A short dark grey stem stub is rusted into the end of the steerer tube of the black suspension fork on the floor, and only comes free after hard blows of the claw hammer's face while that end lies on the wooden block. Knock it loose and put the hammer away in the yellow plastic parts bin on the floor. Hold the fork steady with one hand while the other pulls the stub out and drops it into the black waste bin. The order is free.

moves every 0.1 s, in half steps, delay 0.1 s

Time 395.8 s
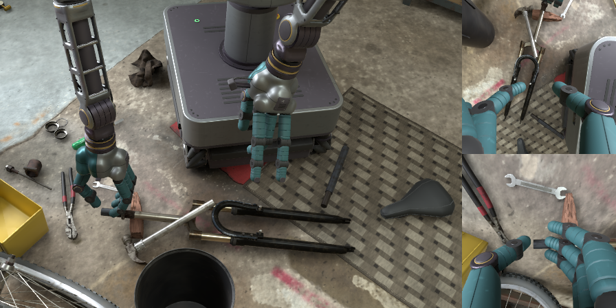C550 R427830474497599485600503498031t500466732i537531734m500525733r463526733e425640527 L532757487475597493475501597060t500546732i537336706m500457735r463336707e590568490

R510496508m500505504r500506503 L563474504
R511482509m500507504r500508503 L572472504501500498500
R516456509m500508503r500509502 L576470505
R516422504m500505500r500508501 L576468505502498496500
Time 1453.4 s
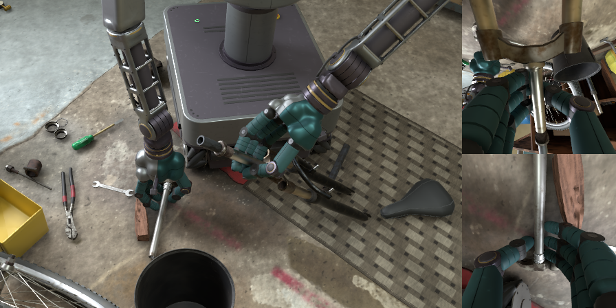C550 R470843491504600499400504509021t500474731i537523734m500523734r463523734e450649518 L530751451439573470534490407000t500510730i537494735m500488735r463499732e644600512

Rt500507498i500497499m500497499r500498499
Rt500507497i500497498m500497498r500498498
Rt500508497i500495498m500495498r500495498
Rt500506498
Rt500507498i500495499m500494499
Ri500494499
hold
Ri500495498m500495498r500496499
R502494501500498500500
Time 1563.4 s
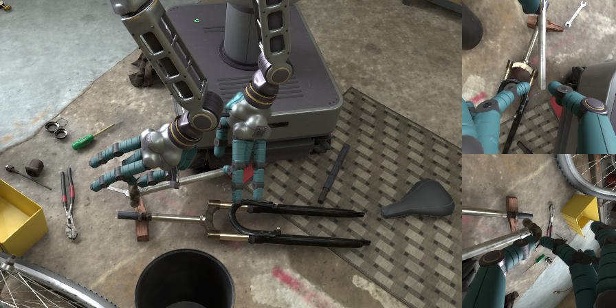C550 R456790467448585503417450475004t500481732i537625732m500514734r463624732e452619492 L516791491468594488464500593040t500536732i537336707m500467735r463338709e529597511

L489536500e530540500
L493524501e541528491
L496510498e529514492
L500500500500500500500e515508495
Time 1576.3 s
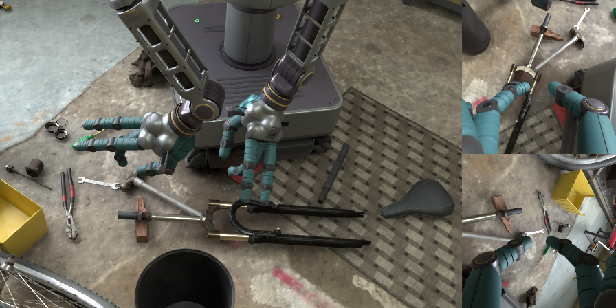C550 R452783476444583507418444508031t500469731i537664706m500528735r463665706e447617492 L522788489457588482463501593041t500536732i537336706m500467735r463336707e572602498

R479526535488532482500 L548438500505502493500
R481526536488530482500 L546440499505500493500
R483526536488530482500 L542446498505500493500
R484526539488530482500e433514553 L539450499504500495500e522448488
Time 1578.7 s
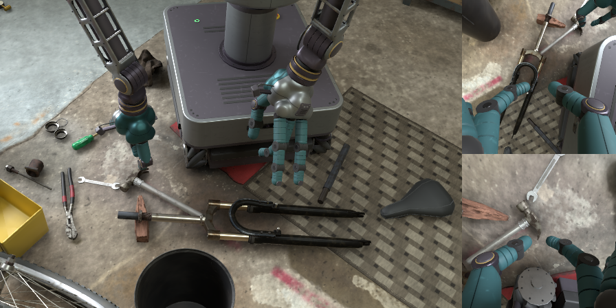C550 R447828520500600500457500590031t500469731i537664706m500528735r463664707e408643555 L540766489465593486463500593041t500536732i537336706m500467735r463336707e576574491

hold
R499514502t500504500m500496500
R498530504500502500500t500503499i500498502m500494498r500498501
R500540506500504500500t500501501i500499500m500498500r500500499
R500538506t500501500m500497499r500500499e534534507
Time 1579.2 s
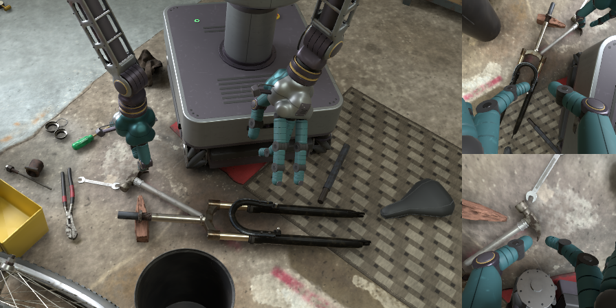C550 R447831520500600500457500590027t500471731i537664707m500526734r463664707e410645554 L540766489465593486463500593041t500536732i537336706m500467735r463336707e576574491

R498538504t500506498i500495504m500491497r500495504
R501538503t500501500i500502499m500499500r500501500
R499530502t500504499i500497503m500495499r500498502
R500520500t500499501i500503498m500505502r500503498
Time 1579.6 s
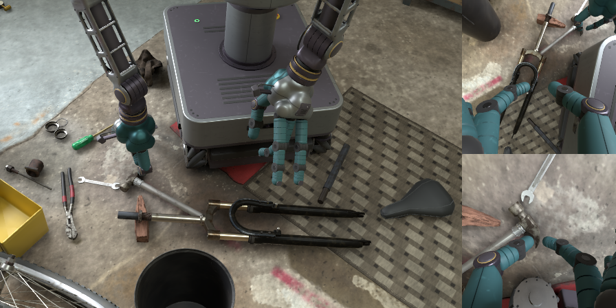C550 R447840521501600501458500591017t500474730i537661709m500519732r463661709e417651554 L540766489465593486463500593041t500536732i537336706m500467735r463336707e576574491

R500508500t500499501
Rr500502498
Rt500499501
hold
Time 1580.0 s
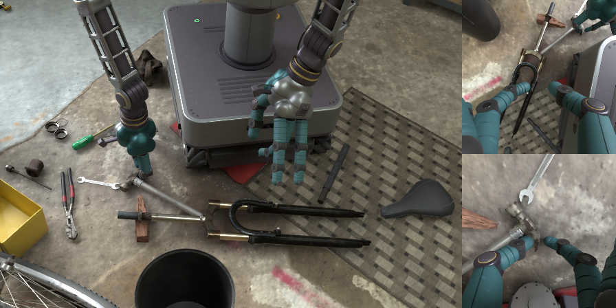C550 R447843521500600500458500591023t500473732i537664707m500524734r463664707e420653553 L540766489465593486463500593041t500536732i537336706m500467735r463336707e576574491

R500496500
Rt500505500m500496501
Rt500506500
Rt500501499m500496500
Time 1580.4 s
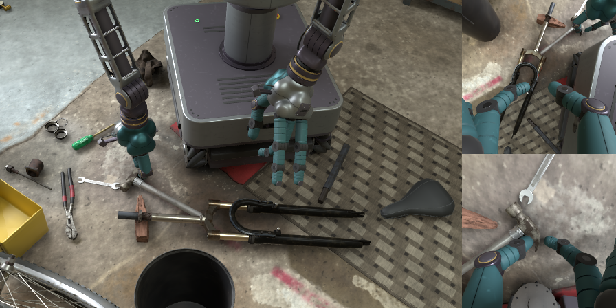C550 R447843520500600500458500591021t500473732i537664706m500523735r463664707e420653554 L540766489465593486463500593041t500536732i537336706m500467735r463336707e576574491

Rm500494500
Rt500499499m500494499
Rm500495500
Rm500495500
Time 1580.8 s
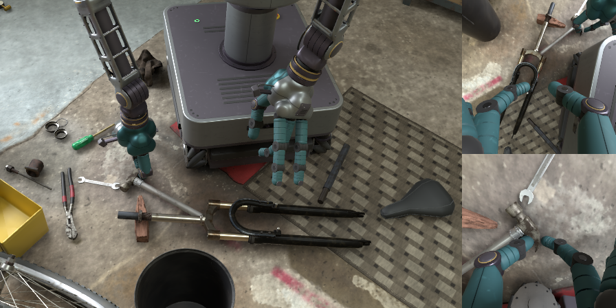C550 R447843521500600500458500591015t500473732i537664706m500516735r463664707e420653554 L540766489465593486463500593041t500536732i537336706m500467735r463336707e576574491

Rm500495500
Rm500495500
Rt500503499m500496498r500499501
Rt500508497i500495504m500489494r500493506
Rt500513495i500490508m500482491r500490508
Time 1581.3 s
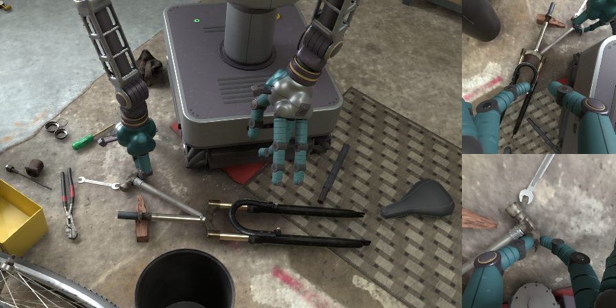C550 R447843521500600500458500591011t500473732i537664707m500513735r463663707e420653554 L540766489465593486463500593041t500536732i537336706m500467735r463336707e576574491

Rt500514495i500490508m500481491r500490508
Rt500514495i500490508m500479490r500490508
Rt500516494i500490507m500476488r500490507
Rt500517494i500490507m500474487r500489507
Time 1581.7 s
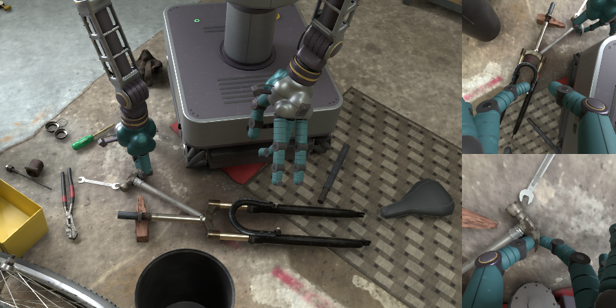C550 R447843521500600500458500591007t500476731i537652716m500511734r463651717e420653554 L540766489465593486463500593041t500536732i537336706m500467735r463336707e576574491

Ri500489507m500474487r500489507
Rt500512495i500493504m500480491r500494504
Rt500504498i500501499m500493497r500502499
Rt500499500i500507496m500501500r500507496
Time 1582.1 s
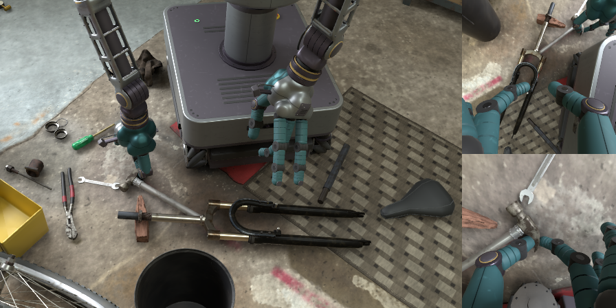C550 R447843521500600500458500591007t500476731i537641724m500511734r463640724e421653553 L540766489465593486463500593041t500536732i537336706m500467735r463336707e576574491

Rt500498500m500501500
Rt500498500m500502500
Rt500497500m500502500r500501499
Rt500496500m500503500
hold
Ri500502498m500503500r500502498
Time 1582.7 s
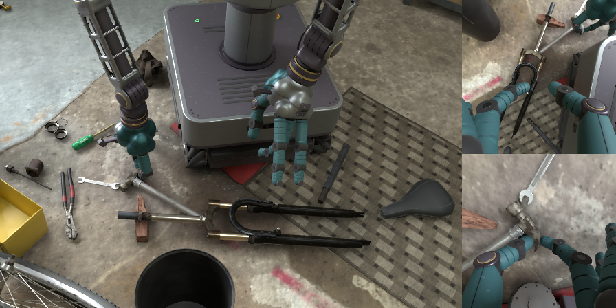C550 R446843520500600500458500591015t500472731i537649719m500515734r463647720e420653554 L540766489465593486463500593041t500536732i537336706m500467735r463336707e576574491

Rt500500501i500508493m500507500r500509493
R502496501t500501500i500512491m500507500r500513491
R509496499t500503500i500512491r500512491
R513496499500498500500t500502500i500509493m500497500r500509493
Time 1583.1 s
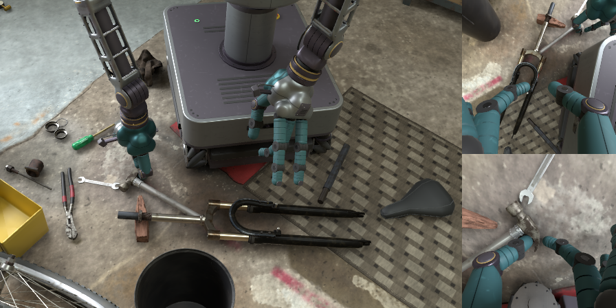C550 R447843521500600500458500591023t500471732i537658712m500522734r463658712e420653554 L540766489465593486463500593041t500536732i537336706m500467735r463336707e576574491

R512496498t500504500m500496500
Rt500504500
Rt500504500m500496500r500503497
Rt500504500m500496500
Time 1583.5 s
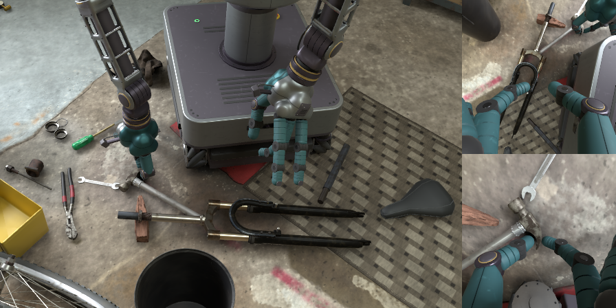C550 R448843520500600500457500590016t500475731i537663707m500519734r463663707e421653553 L540766489465593486463500593041t500536732i537336706m500467735r463336707e576574491

Rt500504500m500496500
Rt500504500m500501500
Rt500504500m500501500
Rt500504500
Rt500502499i500500499m500494498r500503497
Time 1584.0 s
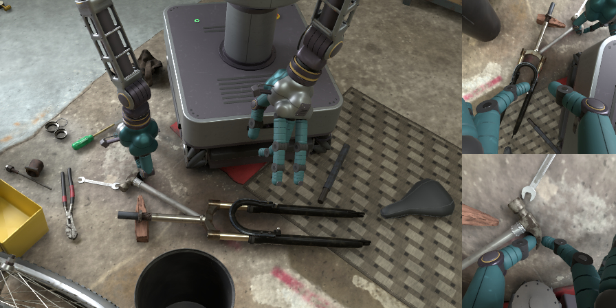C550 R448843520500600500457500591010t500480732i537663707m500517734r463661710e421653553 L540766489465593486463500593041t500536732i537336706m500467735r463336707e576574491

Rt500509496i500496503m500483493r500499501
Rt500515493i500491507m500473488r500494505
Rt500517492i500490508m500473487r500490508
Ri500492506m500473488r500488509
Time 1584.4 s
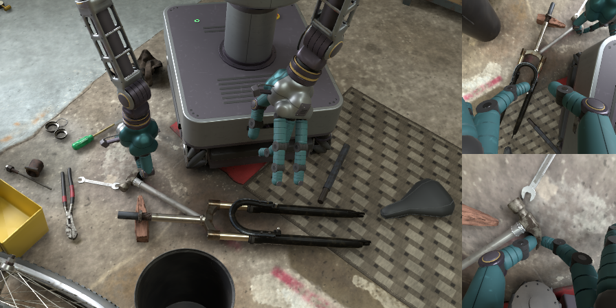C550 R448843520500600500458500591005t500481731i537651717m500514734r463657713e421653553 L540766489465593486463500593041t500536732i537336706m500467735r463336707e576574491

Ri500495503r500490508
Ri500498501r500490507
Ri500500499r500491506
hold
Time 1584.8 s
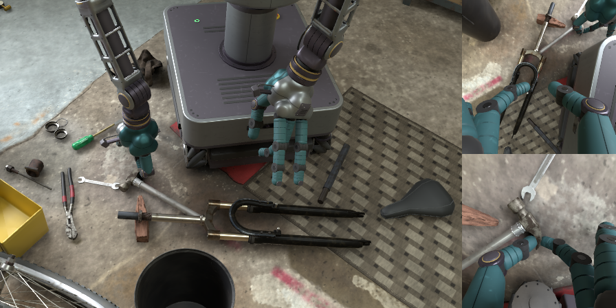C550 R448843520500600500458500591005t500481731i537638727m500514734r463644723e421653553 L540766489465593486463500593041t500536732i537336706m500467735r463336707e576574491

hold
R501490498504500502500i500506496r500497502
R501484498507500505500
R502480496510500506500
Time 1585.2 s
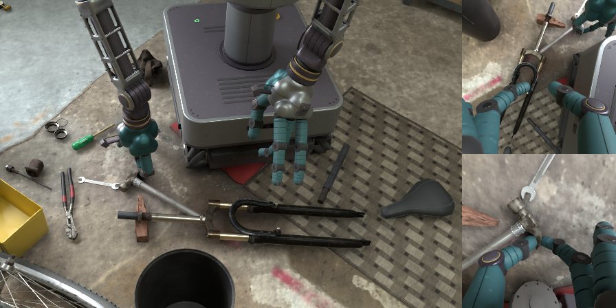C550 R448843520499600502458498591005t500481731i537635729m500514734r463639726e421653552 L540766489465593486463500593041t500536732i537336706m500467735r463336707e576574491

R501476498514498508500
R497472497519498508500
R494468498520498508500
R494468500521496511500
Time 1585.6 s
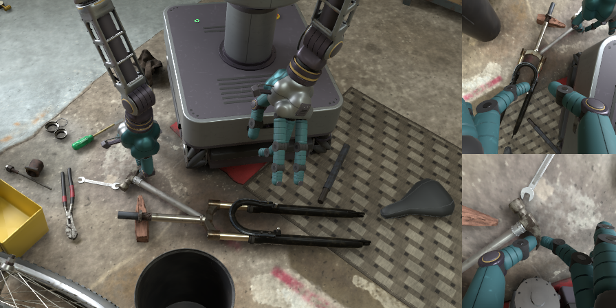C550 R448839520495599512458487590004t500481731i537636728m500514734r463637727e423651545 L540766489465593486463500593041t500536732i537336706m500467735r463336707e576574491

R493468501521494511500
R490468504521494511500
R487470505521494511500
R488472502521494513500
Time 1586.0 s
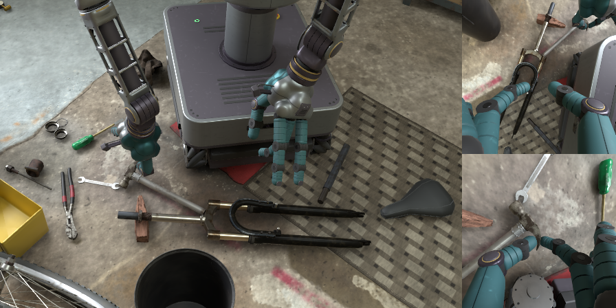C550 R446833521487596526457471585004t500481731i537636728m500513734r463637727e427649536 L540766489465593486463500593041t500536732i537336706m500467735r463336707e576574491

R489476500519492512500
R491478501517492511500
R494480500515492511500
R495480496513490510500
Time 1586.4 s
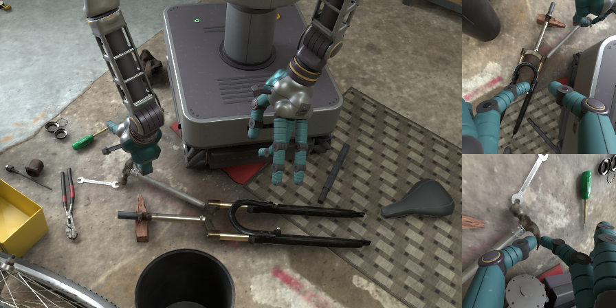C550 R444829522480590537455457578004t500481731i537636728m500513734r463637727e434650530 L540766489465593486463500593041t500536732i537336706m500467735r463336707e576574491

R497484497510492508500
R499488497506494507500
R499490497502496505500
hold
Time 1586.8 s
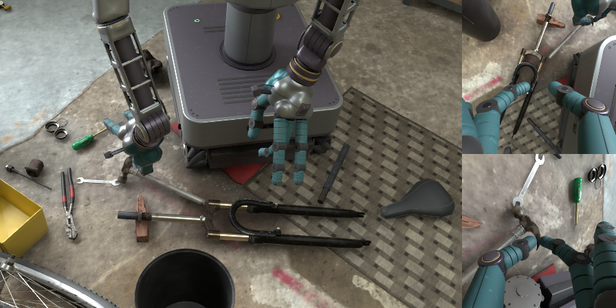C550 R443827521474587543454450573004t500481731i537636728m500513734r463637727e441651527 L540766489465593486463500593041t500536732i537336706m500467735r463336707e576574491

hold
hold
hold
R484486507
R469478511499498502500
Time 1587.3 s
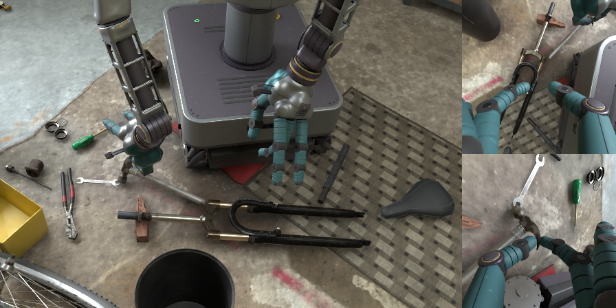C550 R443827521473586542453450573004t500480731i537636728m500513734r463637727e442651526 L540766489465593486463500593041t500536732i537336706m500467735r463336707e576574491

R457472510
R462470502501496498500
R464464494500492496500e455478503
R466462488499488493500e452470502
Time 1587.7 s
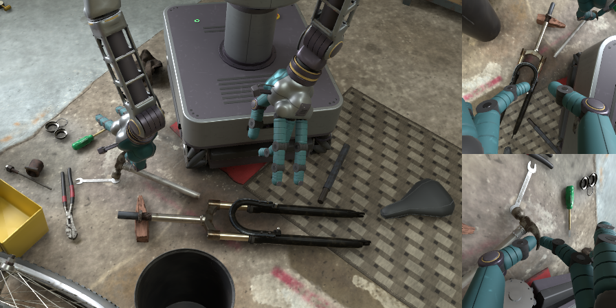C550 R436823522471586542452450572005t500480731i537636728m500512733r463637727e434647526 L540766489465593486463500593041t500536732i537336706m500467735r463336707e576574491

R467462485497486492500
R468464483499486493500t500519492m500477488r500501499
R469466481499486493500
R470470477499486493500m500477489r500500499
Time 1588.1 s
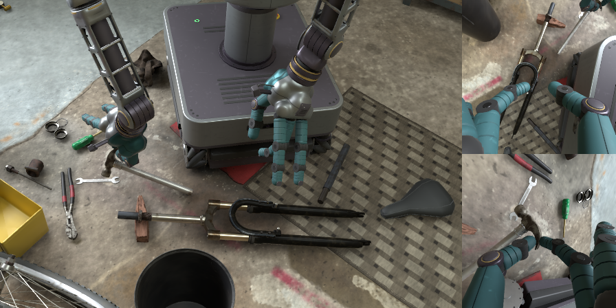C550 R429817520472588538443453567005t500478732i537636728m500512733r463637727e425640526 L540766489465593486463500593041t500536732i537336706m500467735r463336707e576574491

R470474473498484495500m500478490r500497501
R474480468500482496500r500495502
R474482463499480497500r500493503
R475484462499478497500r500493503
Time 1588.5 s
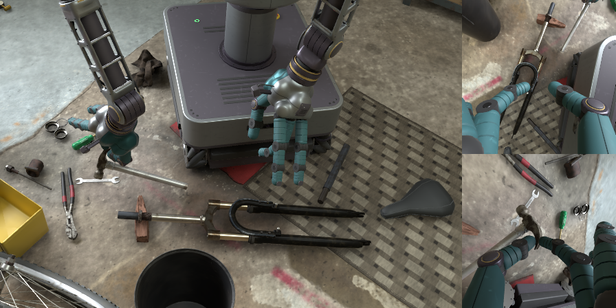C550 R423813514471589534434455560005t500478732i537636728m500512733r463635728e420634524 L540766489465593486463500593041t500536732i537336706m500467735r463336707e576574491

R474486463498476499500r500493503
R476488464498476499500r500494503
R480490464498478499500
R483492463498476499500
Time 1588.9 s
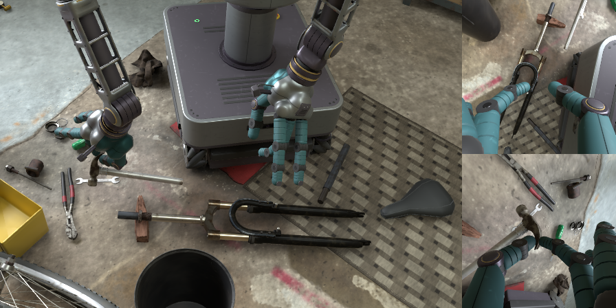C550 R418812507466590529424456548006t500478732i537636728m500512733r463627731e421632521 L540766489465593486463500593041t500536732i537336706m500467735r463336707e576574491

R483492467499476497500
R486492471499476497500
R488492471498474499500
R492494471498474499500e507502492
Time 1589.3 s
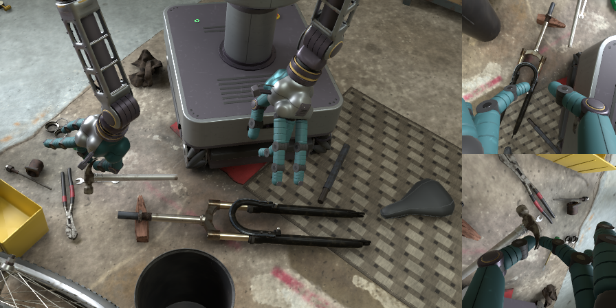C550 R414811499463590523417457534006t500478732i537636728m500512733r463624732e423631518 L540766489465593486463500593041t500536732i537336706m500467735r463336707e576574491

R491496475498474499500e507504494
R493496475498474499500e504502495
R495496476498474499500
R496496477498474499500t500521491m500479491
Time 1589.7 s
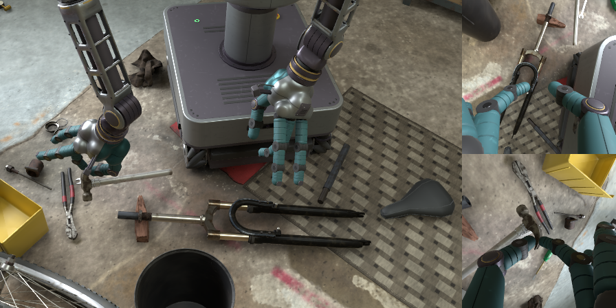C550 R412812493459590516412456518006t500478732i537636728m500512733r463624732e425631516 L540766489465593486463500593041t500536732i537336706m500467735r463336707e576574491

R497498481498474499500
R500500485498474499500
R501500487500474500500
R501500487500474500500
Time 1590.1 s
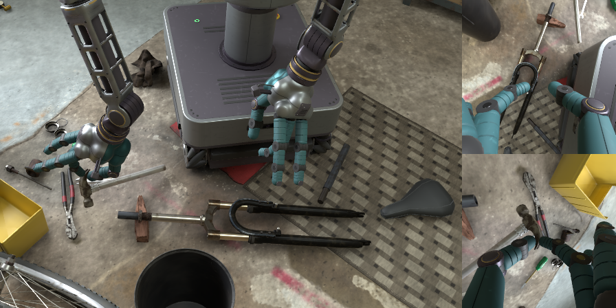C550 R411813489456590507410456501006t500478732i537636728m500512733r463624732e426630514 L540766489465593486463500593041t500536732i537336706m500467735r463336707e576574491

R505502489500474500500
R505502493499474502500
R506502496499474502500
R504502495499474502500
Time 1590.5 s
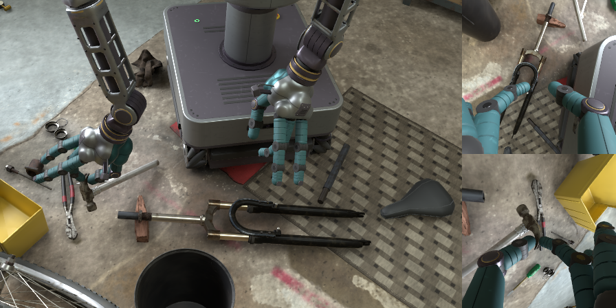C550 R411815486454589499412455484006t500478732i537636728m500512733r463624732e429631513 L540766489465593486463500593041t500536732i537336706m500467735r463336707e576574491

R505504493499474502500
R508506497499476502500t500522490m500480491
R511510500498476506500
R510514502495478507500
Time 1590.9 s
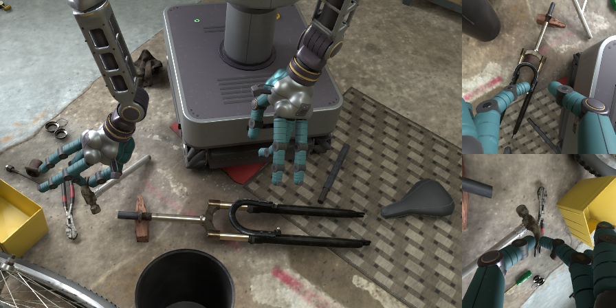C550 R412817485453588490418453468005t500478732i537636728m500512733r463624732e431633513 L540766489465593486463500593041t500536732i537336706m500467735r463336707e576574491

R509512504494482508500
R505508504495486507500
hold
R503496503497498501500
